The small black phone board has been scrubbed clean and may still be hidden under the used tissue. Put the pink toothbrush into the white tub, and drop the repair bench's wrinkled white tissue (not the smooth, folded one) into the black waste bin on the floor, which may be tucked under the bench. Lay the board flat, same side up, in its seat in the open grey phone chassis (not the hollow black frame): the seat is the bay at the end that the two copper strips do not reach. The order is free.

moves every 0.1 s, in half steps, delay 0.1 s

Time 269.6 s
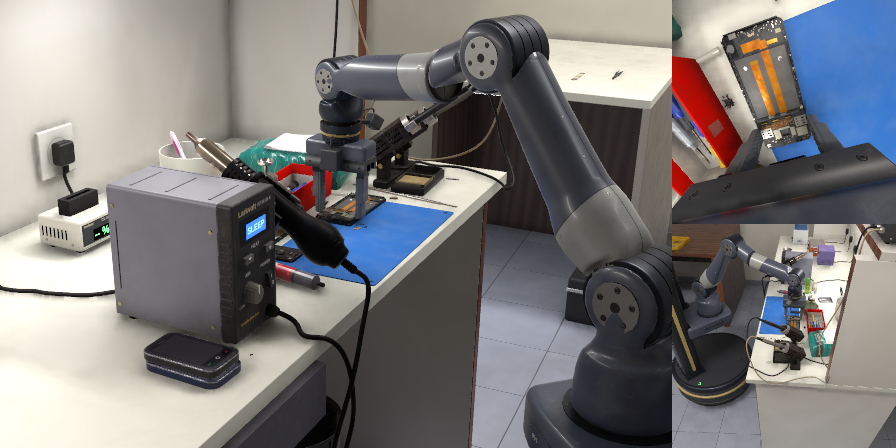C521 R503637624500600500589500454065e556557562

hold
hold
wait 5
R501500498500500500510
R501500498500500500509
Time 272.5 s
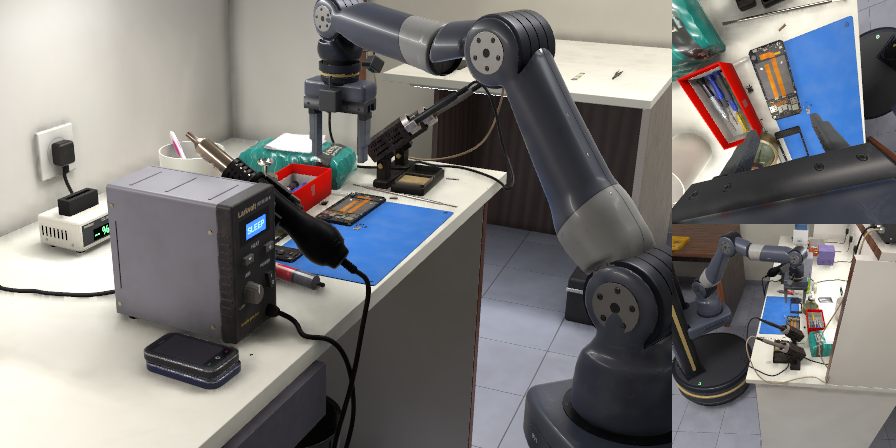C521 R503612624500600500588500453074e558555560

hold
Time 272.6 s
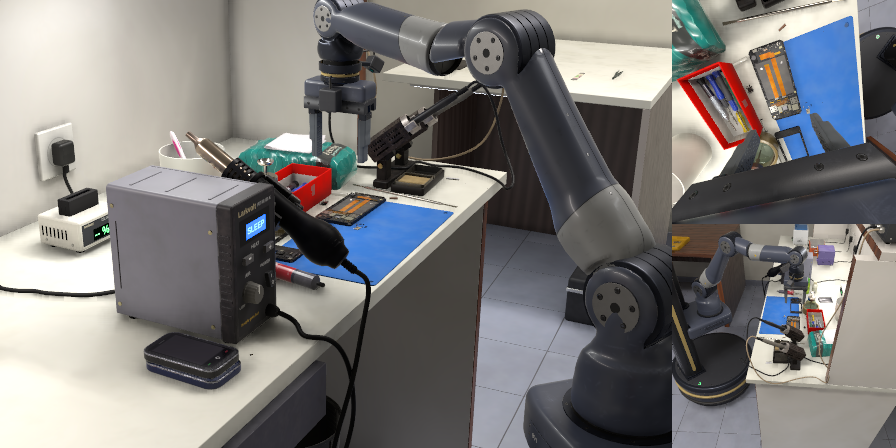C521 R503612624500600500588500453074e558555560

done
